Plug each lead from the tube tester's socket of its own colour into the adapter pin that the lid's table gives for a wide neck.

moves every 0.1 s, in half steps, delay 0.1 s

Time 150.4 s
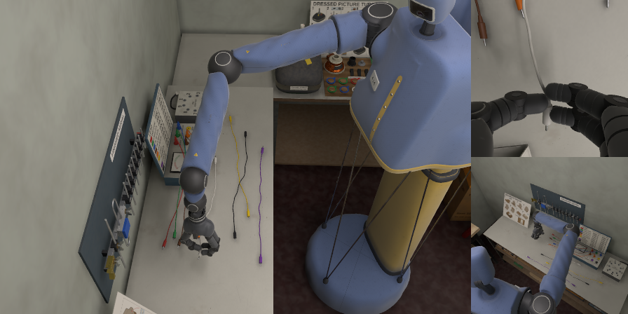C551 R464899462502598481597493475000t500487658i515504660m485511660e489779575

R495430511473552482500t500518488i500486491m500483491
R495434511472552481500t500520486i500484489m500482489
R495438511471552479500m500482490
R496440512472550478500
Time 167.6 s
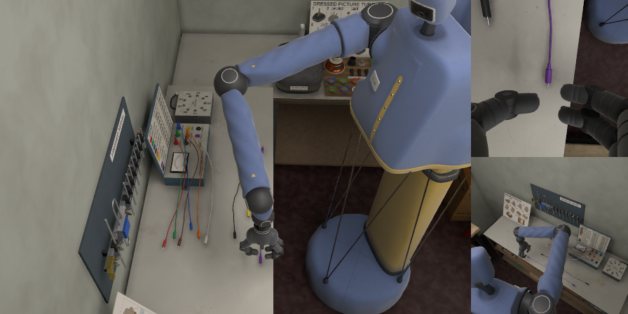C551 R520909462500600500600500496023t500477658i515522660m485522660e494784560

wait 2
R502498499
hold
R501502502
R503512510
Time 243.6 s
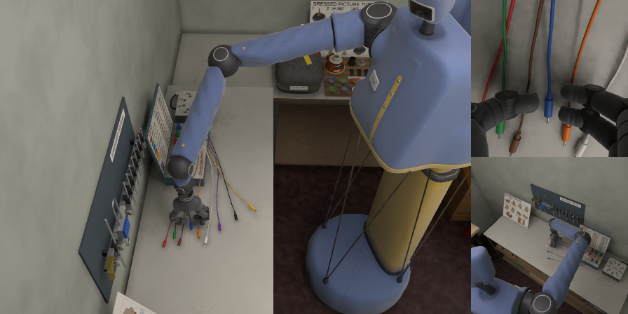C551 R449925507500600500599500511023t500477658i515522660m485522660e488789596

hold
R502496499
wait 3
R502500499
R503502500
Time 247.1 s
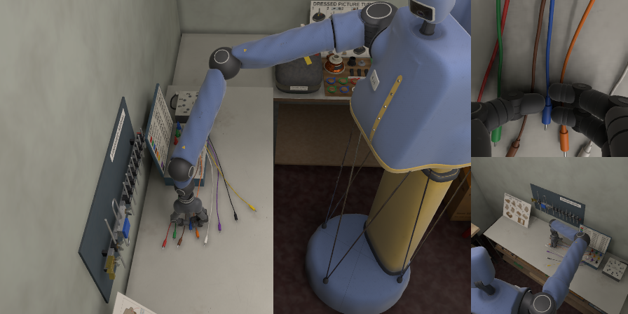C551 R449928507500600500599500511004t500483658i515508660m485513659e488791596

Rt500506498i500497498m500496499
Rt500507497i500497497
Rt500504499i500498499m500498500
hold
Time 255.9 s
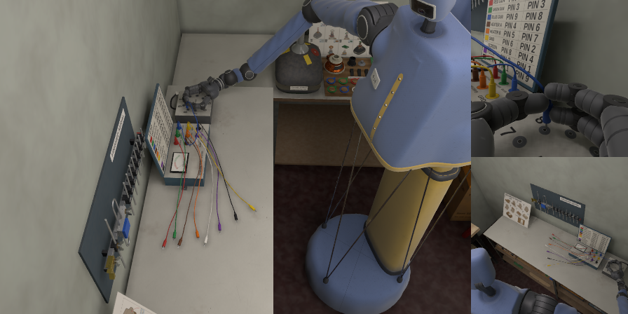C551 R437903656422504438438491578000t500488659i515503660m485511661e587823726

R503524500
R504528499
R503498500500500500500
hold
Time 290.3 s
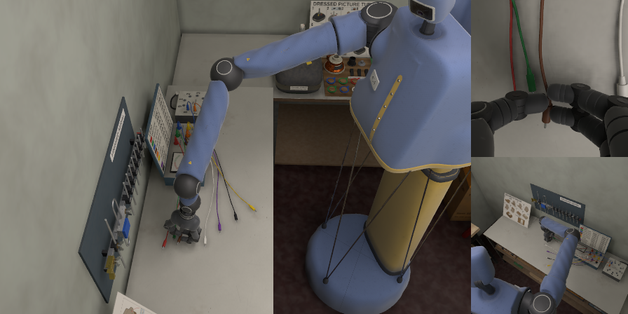C551 R442920488478597505594523477000t500487660i515506658m485511660e491789577

hold
hold
R503478500t500509494i500496498m500491496
R503458505497504500500t500511494i500495498m500490496
R504440517487518492500t500512492i500494497m500489495
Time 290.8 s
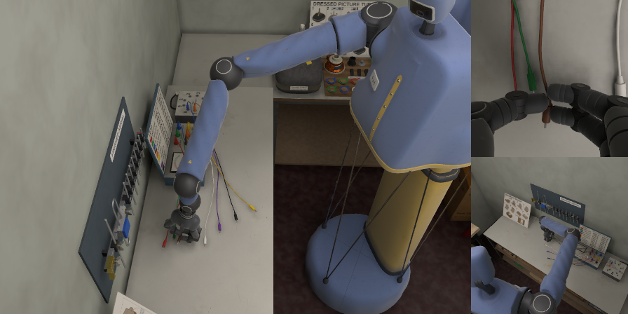C551 R442917488478597505594523476000t500487660i515506658m485511660e490788578

R508432529475532486500
R508424539467544482500
R512424545465552478500t500514491i500493496m500487494e492500633
R514428547464556474500t500516489i500492495m500485493
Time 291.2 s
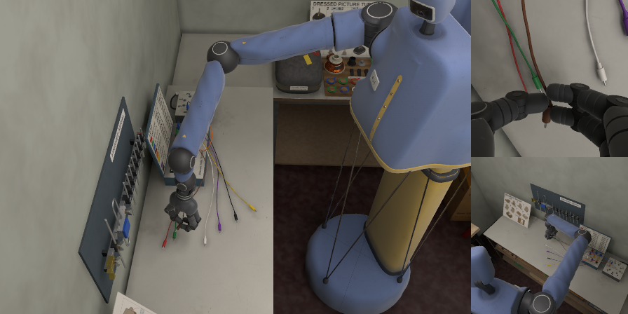C551 R444904494487599492586507450000t500487660i515505658m485511660e487785597

R517432544464558474500t500518487i500490494m500484491
R516440547464560474500t500520485i500489493m500482490
R515446553466560473500t500521484i500488492m500481489
R512452558466558470500
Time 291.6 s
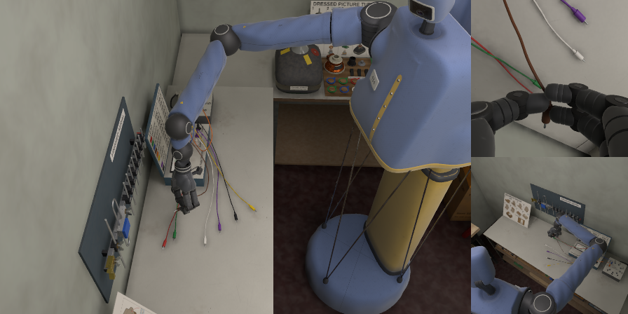C551 R447890504496595470556477421000t500488660i515504658m485511660e489788626

R511458561466560470500t500521484m500480489
R511466564466560470500e553542629
R510472566468560472500
R509478567469560470500
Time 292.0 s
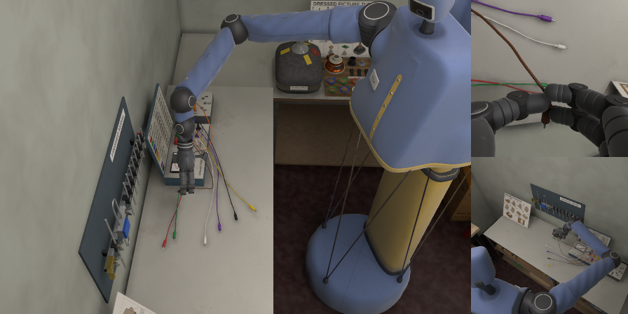C551 R449882516497586450512450414000t500488660i515503658m485511661e498796654

R508484570468560469500
R505488570466560470500
R507492571468560472500
R507496571468558472500
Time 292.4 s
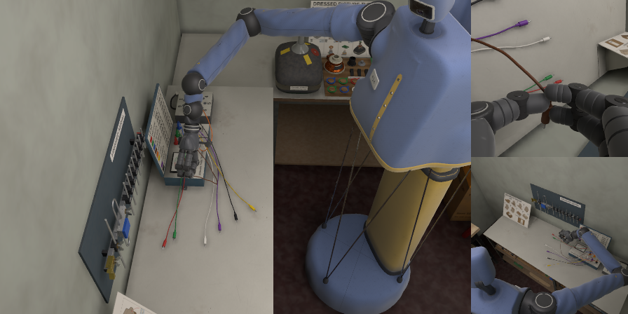C551 R450879531489575435464435433000t500489660i515503658m485510661e513805678

R505498573466558473500e591526597
R504498575464558474500e593520593
R506498577464558474500e597516588
R507498579461558473500e597514581
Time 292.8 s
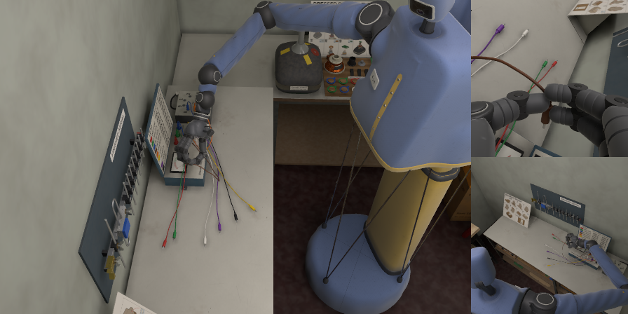C551 R450878546473562426430435471000t500489660i515503658m485510661e531810698

R506498581459558477500e596506577
R507500586459556480500
R505496590457552481500
R506498594454550484500
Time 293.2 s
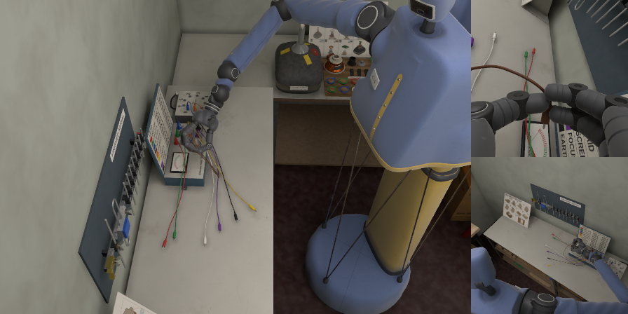C551 R450877564452548427417448521000t500489660i515503658m485510661e551811714

R506500601454546486500
R508500607453542489500
R508502615453536492500e569480542
R510504621453528496500e557476536
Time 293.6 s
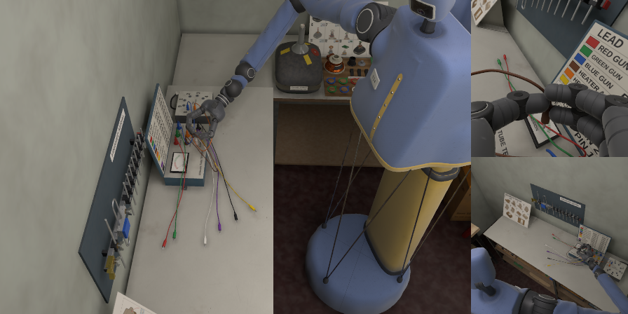C551 R451876586433530432426470560000t500489660i515503658m485510661e568808725

R513506626456522497500
R514510627463514499500
R515510629471508501500
R515510632484504502500
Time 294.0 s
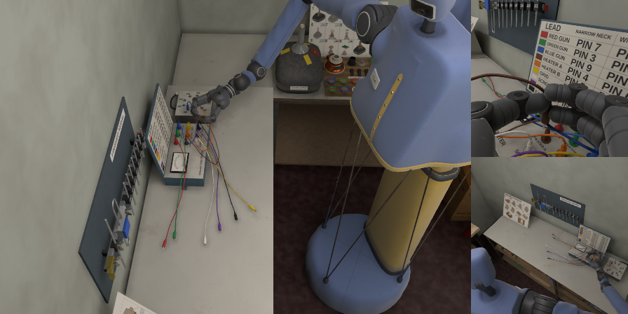C551 R453878613425514435434492575000t500489660i515503658m485510661e578802732

R516510633
R515514632
R516522626
R510536611
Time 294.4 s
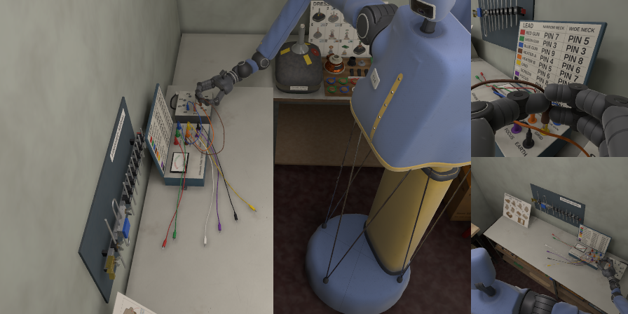C551 R456881641424510435435496576000t500489660i515503658m485510661e584791737

R504550593
R498562560e499546488
R495562531t500518486i500490494m500483490
R493548510t500518487i500491494m500483491
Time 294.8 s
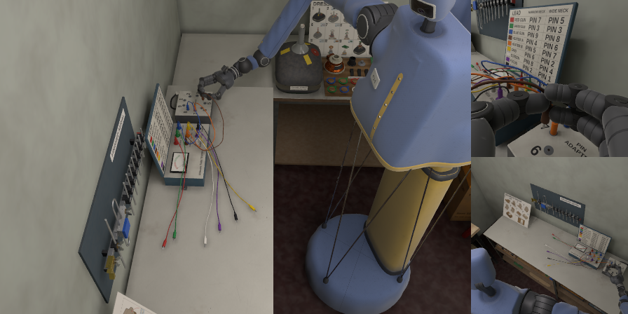C551 R456892658425510435435495575000t500489660i515503658m485510661e585792737

R498534504t500515490i500493496m500486493
R501514502t500511493i500496498m500489495
hold
hold
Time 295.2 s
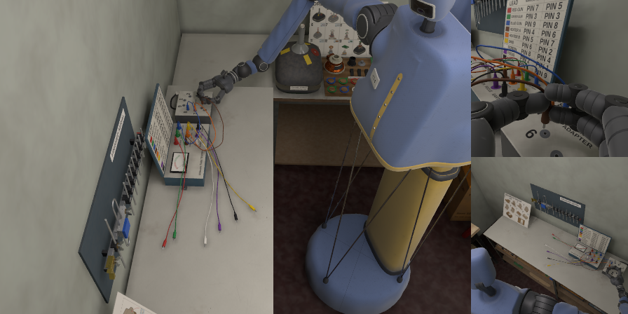C551 R455899660424510436435495576000t500488660i515504658m485510661e585800735

hold
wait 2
R503500498504500502500
R503506498507500503500
R503508498508500504500
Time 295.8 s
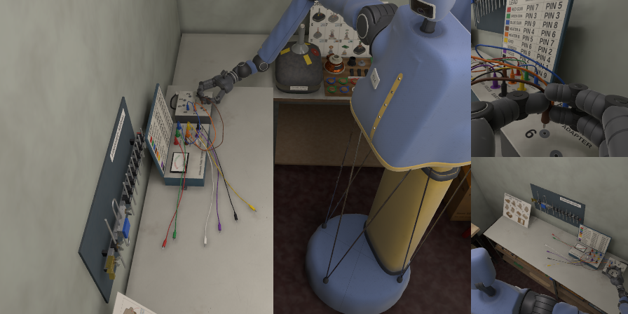C551 R455899660424510436435494576000t500488660i515504658m485510661e585800735

R503508498508500504500
R500506497
R497506495
R497506495
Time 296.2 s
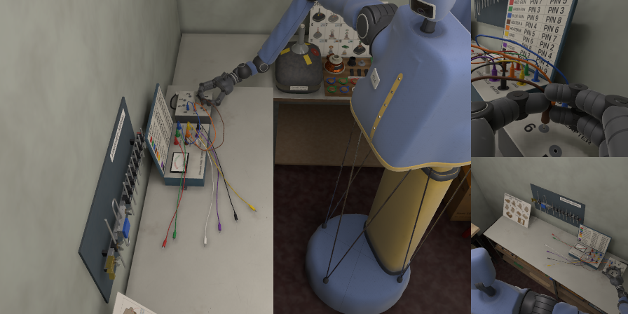C551 R455901659424511436435489575000t500488660i515504658m485510661e585801735

R499506496
R503504498
R504504499
R503504500
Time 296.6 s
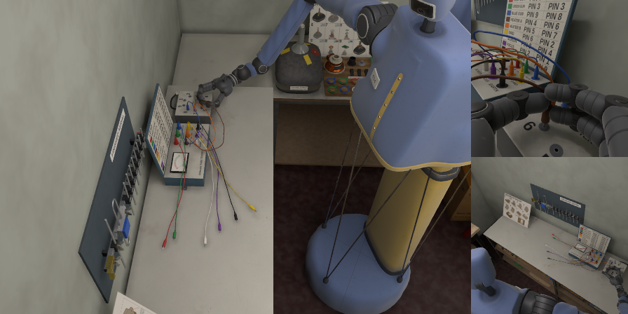C551 R454903659424511436435489575000t500488660i515504658m485511661e585803734

R502506499t500514491i500494497m500487494
R503506498t500516489i500493495m500486492
R503508498t500517487i500491494m500484491
R503508500t500519486i500489494m500482490
